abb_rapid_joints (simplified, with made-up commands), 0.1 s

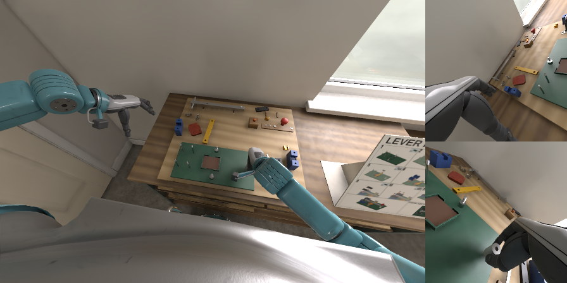R joints 18 24 -52 127 -6 -92 55, 372 -96 56, 0 1 -100, 100 0 0, 7, tips 15 31 124, 15 62 125, 7 45 63. L joints 29 86 -32 131 63 -52 30, 410 320 198, 0 0 -100, -94 34 0, 96, tips 15 12 123, 21 -106 124, 4 -106 125. Torso joints 326. Base. Camera 130 12 588, 53 9 -85, 17 -99 0
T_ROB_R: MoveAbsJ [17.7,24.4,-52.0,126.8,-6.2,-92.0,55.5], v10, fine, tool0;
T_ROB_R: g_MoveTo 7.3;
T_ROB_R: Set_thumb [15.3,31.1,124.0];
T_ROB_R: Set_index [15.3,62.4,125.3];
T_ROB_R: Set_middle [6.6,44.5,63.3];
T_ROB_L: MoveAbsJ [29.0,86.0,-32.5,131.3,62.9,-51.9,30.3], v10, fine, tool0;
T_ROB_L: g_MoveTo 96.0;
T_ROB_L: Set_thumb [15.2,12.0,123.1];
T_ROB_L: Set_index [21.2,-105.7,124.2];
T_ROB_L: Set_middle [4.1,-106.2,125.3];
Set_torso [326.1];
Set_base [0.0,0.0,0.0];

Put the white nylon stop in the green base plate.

T_ROB_R: MoveAbsJ [17.2,24.5,-52.2,125.9,-6.6,-90.7,55.8], v40, fine, tool0;
T_ROB_R: g_MoveTo 0.0;
T_ROB_R: Set_thumb [17.3,50.1,117.2];
T_ROB_R: Set_index [18.8,43.9,118.7];
T_ROB_R: Set_middle [6.5,44.1,63.6];
